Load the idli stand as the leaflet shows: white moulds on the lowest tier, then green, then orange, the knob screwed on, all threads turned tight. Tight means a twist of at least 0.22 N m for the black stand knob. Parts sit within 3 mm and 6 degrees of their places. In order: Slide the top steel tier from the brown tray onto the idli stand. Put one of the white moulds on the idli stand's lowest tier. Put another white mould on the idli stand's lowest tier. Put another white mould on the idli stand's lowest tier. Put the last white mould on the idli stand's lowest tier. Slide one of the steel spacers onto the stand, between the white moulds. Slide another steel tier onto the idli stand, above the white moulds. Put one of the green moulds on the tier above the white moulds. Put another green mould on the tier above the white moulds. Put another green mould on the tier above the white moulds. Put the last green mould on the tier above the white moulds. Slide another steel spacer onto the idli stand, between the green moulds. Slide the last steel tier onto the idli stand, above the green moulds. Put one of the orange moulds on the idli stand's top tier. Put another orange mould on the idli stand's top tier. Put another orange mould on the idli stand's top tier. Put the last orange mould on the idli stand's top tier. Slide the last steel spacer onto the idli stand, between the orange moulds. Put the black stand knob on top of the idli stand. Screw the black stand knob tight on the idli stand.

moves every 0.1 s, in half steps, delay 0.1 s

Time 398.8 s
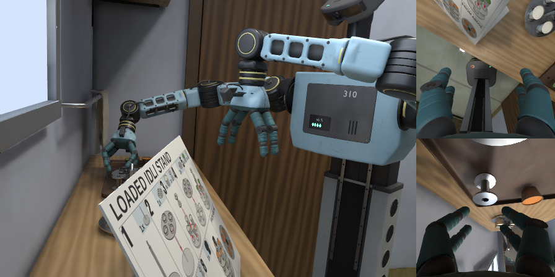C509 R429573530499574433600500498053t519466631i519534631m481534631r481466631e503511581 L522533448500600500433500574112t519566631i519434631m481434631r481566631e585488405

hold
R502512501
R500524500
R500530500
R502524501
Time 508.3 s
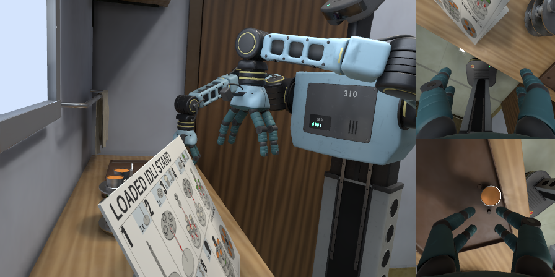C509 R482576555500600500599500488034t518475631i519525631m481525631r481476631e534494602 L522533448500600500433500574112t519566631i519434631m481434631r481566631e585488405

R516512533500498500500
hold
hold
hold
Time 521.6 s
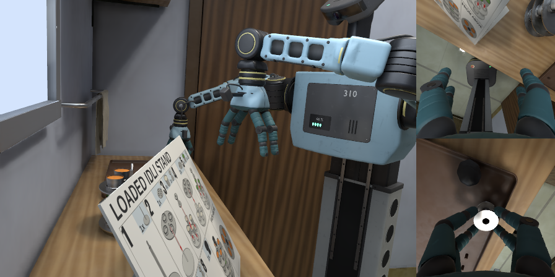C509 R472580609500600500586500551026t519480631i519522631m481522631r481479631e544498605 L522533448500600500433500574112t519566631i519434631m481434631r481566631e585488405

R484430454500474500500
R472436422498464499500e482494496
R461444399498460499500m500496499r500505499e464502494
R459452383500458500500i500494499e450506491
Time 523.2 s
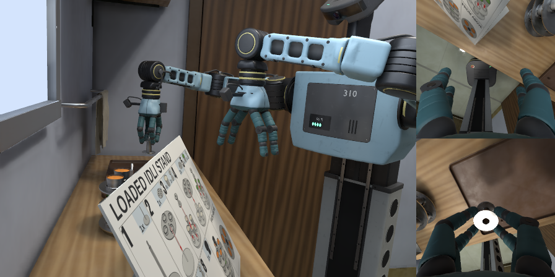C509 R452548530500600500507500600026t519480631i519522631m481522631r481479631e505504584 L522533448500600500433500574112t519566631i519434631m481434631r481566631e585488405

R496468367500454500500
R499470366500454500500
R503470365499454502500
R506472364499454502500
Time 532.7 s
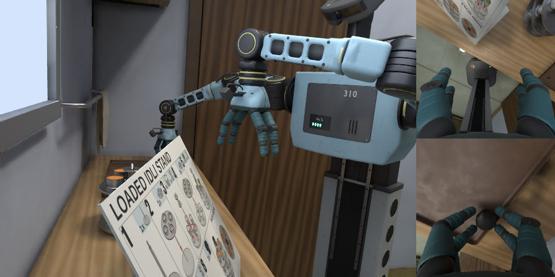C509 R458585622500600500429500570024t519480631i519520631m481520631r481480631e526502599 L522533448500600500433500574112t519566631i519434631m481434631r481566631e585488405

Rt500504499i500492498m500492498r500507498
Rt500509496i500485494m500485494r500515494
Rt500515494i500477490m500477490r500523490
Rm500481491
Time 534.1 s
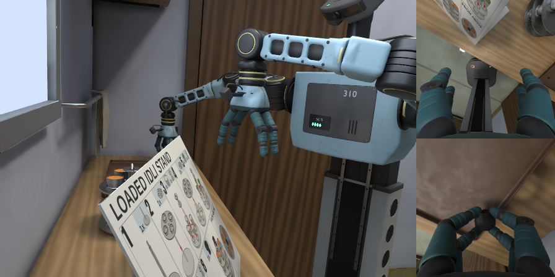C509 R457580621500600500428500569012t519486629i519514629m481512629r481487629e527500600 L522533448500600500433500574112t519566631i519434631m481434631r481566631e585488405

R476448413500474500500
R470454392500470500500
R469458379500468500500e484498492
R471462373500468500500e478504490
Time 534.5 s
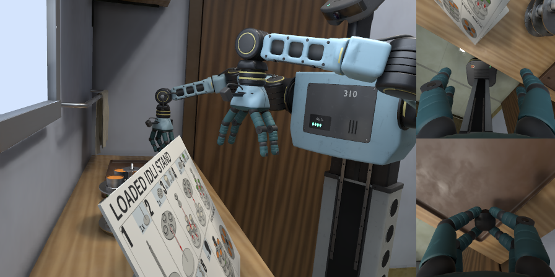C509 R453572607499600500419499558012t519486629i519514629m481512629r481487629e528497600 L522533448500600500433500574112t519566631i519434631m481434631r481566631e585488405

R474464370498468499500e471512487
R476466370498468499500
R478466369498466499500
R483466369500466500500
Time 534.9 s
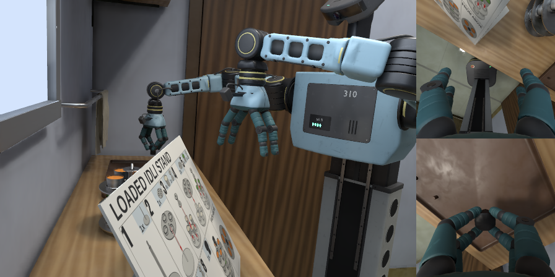C509 R447565581500600500408500539011t519486629i519514629m481512629r481487629e522499597 L522533448500600500433500574112t519566631i519434631m481434631r481566631e585488405

R487466368500466500500
R489466369500468500500
R492466368498466499500
R494466368498466499500
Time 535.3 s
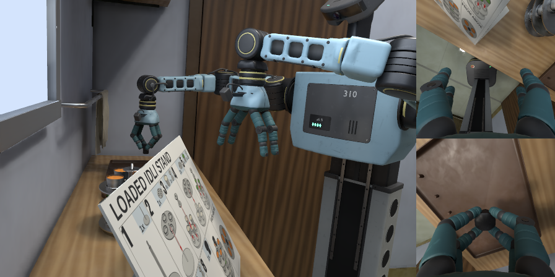C509 R445560561500600501402500522011t519486629i519514629m481512629r481487629e516500594 L522533448500600500433500574112t519566631i519434631m481434631r481566631e585488405

R498466368498466499500
R500468368500466500500
R504468368499464502500
R509468367499464502500
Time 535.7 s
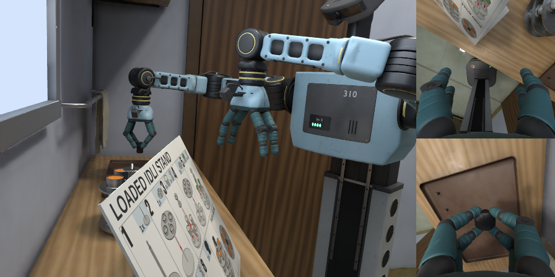C509 R444555538500600501400500501011t519486629i519514629m481512629r481487629e506504585 L522533448500600500433500574112t519566631i519434631m481434631r481566631e585488405

R511468366498464499500
R515468367498464499500
R517470368500462500500e450508412
R519470369499462502500
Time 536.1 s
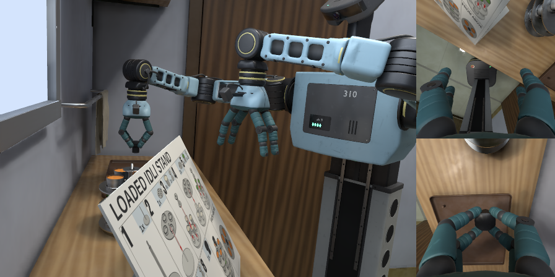C509 R446549511500600500403500476011t519486629i519514629m481512629r481487629e494508569 L522533448500600500433500574112t519566631i519434631m481434631r481566631e585488405

R522470368499462502500
R523472368498462499500
R528476368500462500500
R528478368500462500500
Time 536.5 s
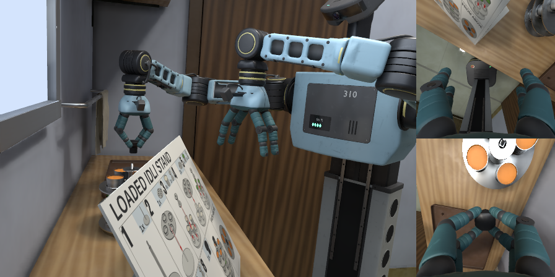C509 R449544488501600500411501454011t519486629i519514629m481512629r481487629e488508551 L522533448500600500433500574112t519566631i519434631m481434631r481566631e585488405

R530482373499462502500
R529486383497464501500
R524496409497470501500
R518502438497480501500
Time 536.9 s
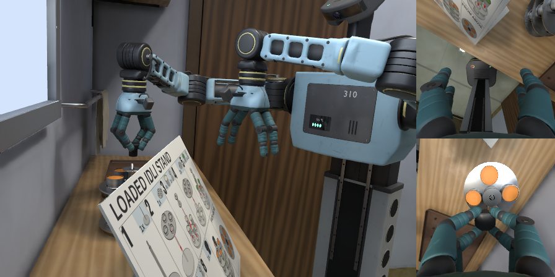C509 R453542469501600501422501437011t519486629i519514629m481512629r481487629e486507536 L522533448500600500433500574112t519566631i519434631m481434631r481566631e585488405

R509504467499488502500
hold
hold
hold
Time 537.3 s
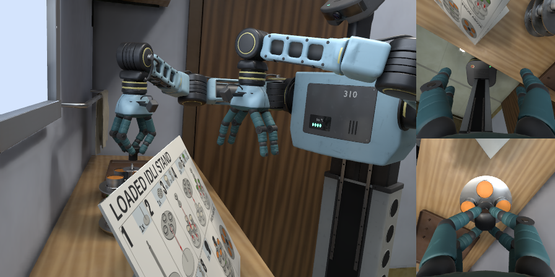C509 R454543463500600500427500432011t519486629i519514629m481512629r481487629e487507529 L522533448500600500433500574112t519566631i519434631m481434631r481566631e585488405

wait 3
R501504503
R501510503
R501516503
R502516501
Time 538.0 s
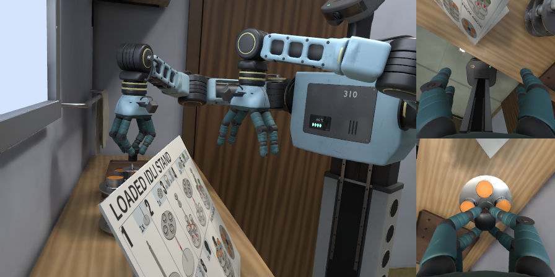C509 R454544463500600500427500432011t519486629i519514629m481512629r481487629e487507530 L522533448500600500433500574112t519566631i519434631m481434631r481566631e585488405

R502512501
hold
Ri501480491m501486494r501517492
hold
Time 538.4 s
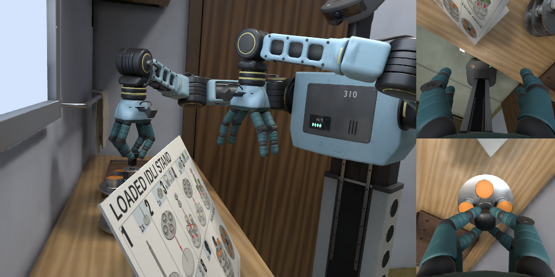C509 R454546463500600500427500432011t519486629i519514630m481512629r481487629e487508530 L522533448500600500433500574112t519566631i519434631m481434631r481566631e585488405

Ri501480491m501486494r501517492
Rt499510496i501481491m501486494r501517492
R504506499i501482492m501487495r501516493
R504514499500508500500t499509497i501482492m501488495r501516493
R504512501500544500500i501483492m501488495r501516493
R504506501500588500500i501483492m501488495r501515493
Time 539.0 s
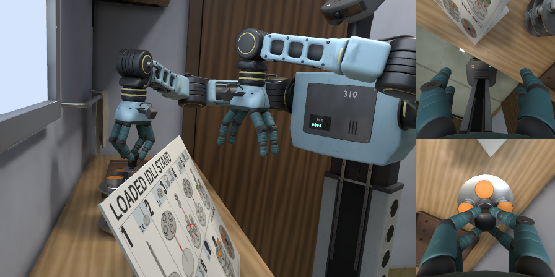C509 R454548463500600500425500434012t519486629i519514630m481512629r481487629e487509530 L522533448500600500433500574112t519566631i519434631m481434631r481566631e585488405

R504504499500618500500i501483492m501488495r501515493
R504504499500630500500i501483492m501488495r501515493
R504502499500632500500i501483492m501488495r501515493
R503502499502634501500i501483493m501488496r501515494
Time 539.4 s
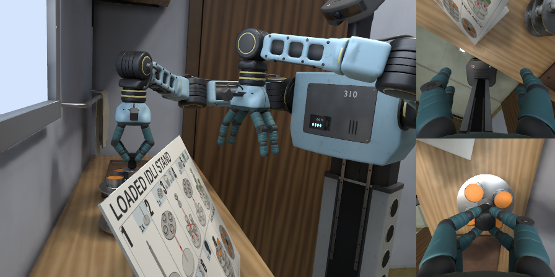C509 R454548463500600500401500486012t519486629i519514630m481512629r481487629e487509530 L522533448500600500433500574112t519566631i519434631m481434631r481566631e585488405

R503502499502634501500i501483493m501488496r501514494
R503502499500634500500i501484493m501488495r501514494
R503504499500632500500i501483493m501488495r501515494
R503504499500632500500i501483493m502488495r501515494
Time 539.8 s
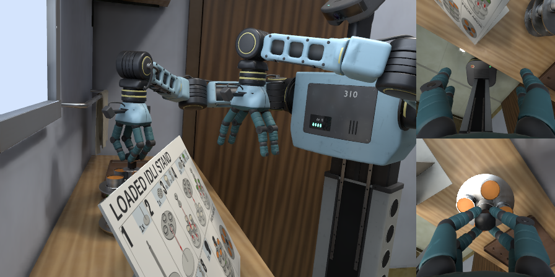C509 R454548463500600500428500569012t519486629i519514630m481512630r481487629e487511530 L522533448500600500433500574112t519566631i519434631m481434631r481566631e585488405

R503502499502634501500i501483492m502488495r501515493
R503502499502634501500i501483493m502488495r502515493
R503504499500634500500i502483493m502488495r502515493
R501502498500632500500t499508497i502483492m502488495r502515493
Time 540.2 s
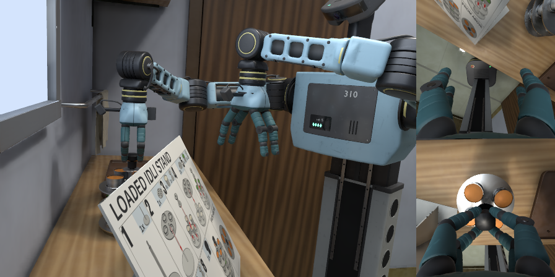C509 R454548463500600500500500600012t519486629i519514630m481512630r481487630e487512530 L522533448500600500433500574112t519566631i519434631m481434631r481566631e585488405

R501502498500632500500i502483492m502488495r502514493
R501502498502634501500i502483492m502488495r502514493
R501502498500634500500i502483493m502488495r502514494
R500502500500634500500i502483493m502488495r502514494e500496500
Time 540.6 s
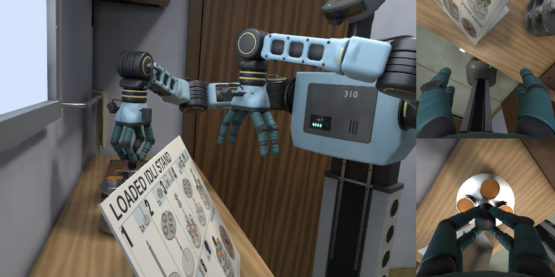C509 R454548463500600500564500577012t519486629i519514630m481512630r481487629e487512529 L522533448500600500433500574112t519566631i519434631m481434631r481566631e585488405

R502502501500634500500i502483493m502488495r502514494
R502502501500634500500i502483492m502488494r502514493
R502502501500634500500i502483492m502488495r502514493
R502502501500632500500i502483492m502488495r502514493
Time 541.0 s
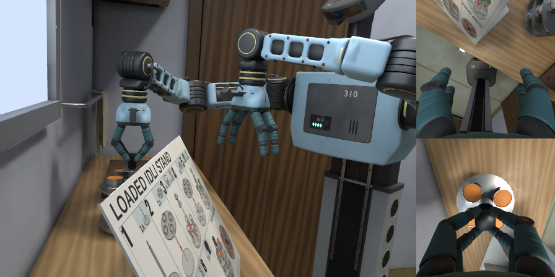C509 R454548463500600500600500506012t519486629i519514630m481512630r481487629e487512530 L522533448500600500433500574112t519566631i519434631m481434631r481566631e585488405

R502502501500632500500i502483493m502488495r502514494
R502502501500632500500i502483493m502488495r502514494e499498496
R502502501500634500500i502483493m502488495r502514494
R502502501500634500500i502483492m502488495r502514493
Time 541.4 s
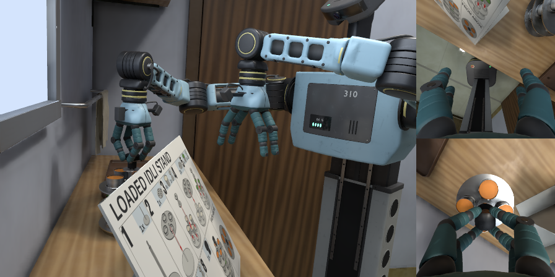C509 R454548463500600500574500433012t519486629i519514630m481512630r481487629e487513529 L522533448500600500433500574112t519566631i519434631m481434631r481566631e585488405

R502502501500634500500i502483492m502488495r502514493
R504502501500626500500i502483492m502488495r502514493
R504502501500588500500i502483493m502488495r502514494
R504502501500546500500i502483493m502488495r502514494
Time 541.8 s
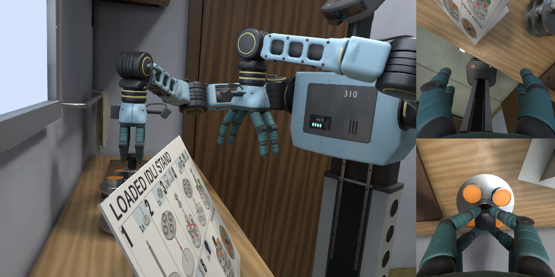C509 R454548463500600500504500400012t519486629i519514630m481512630r481487629e487513529 L522533448500600500433500574112t519566631i519434631m481434631r481566631e585488405

Ri502483493m502488495r502514494
Ri502483492m502488495r502514494
Ri502483492m502488495r502514494
Rt499506498i501487495m501491497r501511496
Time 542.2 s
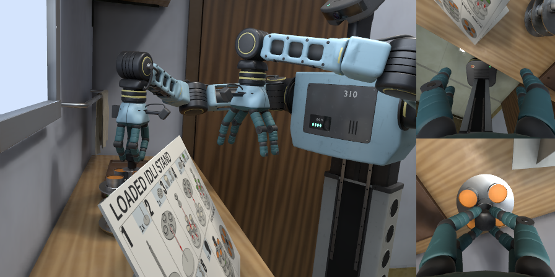C509 R454548463500600500484500401012t519486630i519514630m481512630r481487629e487514529 L522533448500600500433500574112t519566631i519434631m481434631r481566631e585488405

Rt500502500i501496499m501497499r501504499
Rt500499500i500501500m500501500r500499500
Rt500497500i500503500m500503500r500497500
Rt500495500i500505500m500505500r500495500
Ri500504500
Rr500496500
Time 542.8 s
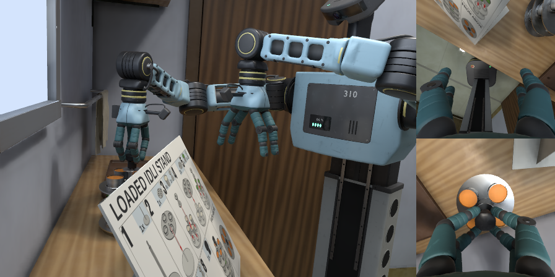C509 R454548463500600500484500401020t520482630i519518630m481516630r481484630e487514529 L522533448500600500433500574112t519566631i519434631m481434631r481566631e585488405

hold
Rt500499500i500502500m500503500r500498500
Rt499498501i500502501m500504501r500497501
R504496501500492500500t499498501i500503501m500504501r500497501
R504496501500454500500t499498501m500503501r500497501
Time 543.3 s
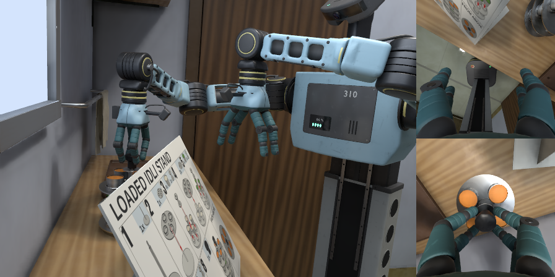C509 R454548463500600500484500401026t519479630i519521630m481520630r481480630e487514529 L522533448500600500433500574112t519566631i519434631m481434631r481566631e585488405

R504498501500410500500
R504498499500378500500t500499500
R504498499500366500500m500501500
R504498499500364500500
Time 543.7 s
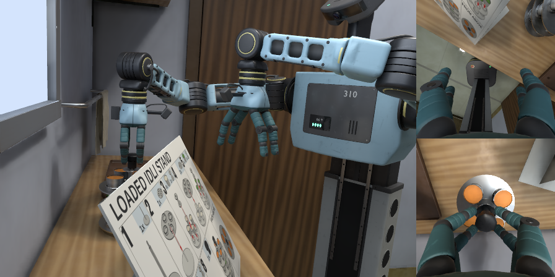C509 R454548463500600500537500407029t518478631i519522631m481522631r481478631e487513530 L522533448500600500433500574112t519566631i519434631m481434631r481566631e585488405

R504498501500362500500
R502498501500362500500
R502498501500362500500
R503498499500362500500
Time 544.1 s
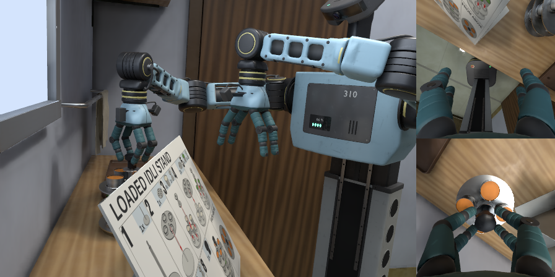C509 R454548463500600500590500455029t519477631i519523631m481523631r481478631e487512530 L522533448500600500433500574112t519566631i519434631m481434631r481566631e585488405

R504498499499364502500
R504498499499364502500
R504498501500364500500
R504498501500362500500
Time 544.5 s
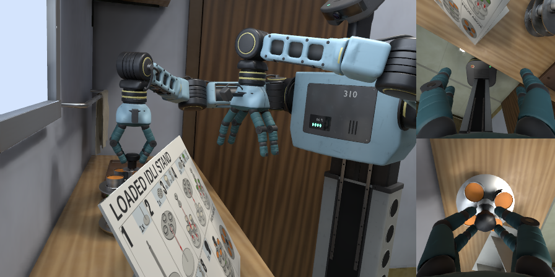C509 R454548463500600500593500536029t519477631i519523631m481523631r481478631e487511530 L522533448500600500433500574112t519566631i519434631m481434631r481566631e585488405

R502498501500362500500
R503498499498362499500
R504498499500364500500
R504498501500364500500
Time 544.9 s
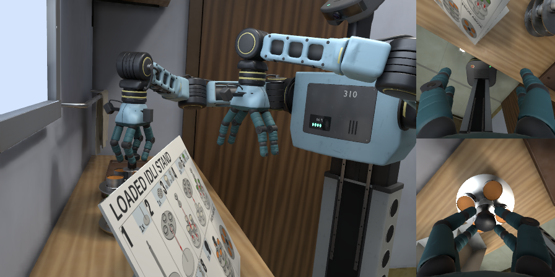C509 R454548463500600500535500594029t519477631i519523631m481523631r481478631e487510531 L522533448500600500433500574112t519566631i519434631m481434631r481566631e585488405

R504498501499362502500
R502498501498362499500
R502498501498362499500
R502498501500364500500
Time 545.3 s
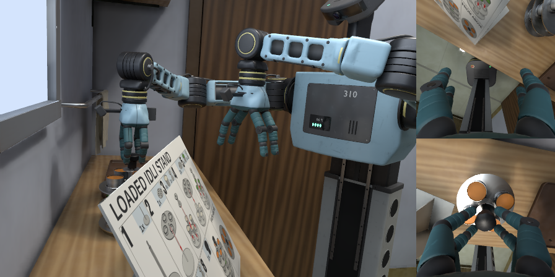C509 R454548463500600500445500583029t519477631i519523631m481523631r481478631e487509531 L522533448500600500433500574112t519566631i519434631m481434631r481566631e585488405

R504498499500364500500
R504498499500362500500
R504498499500362500500
R502498501500362500500
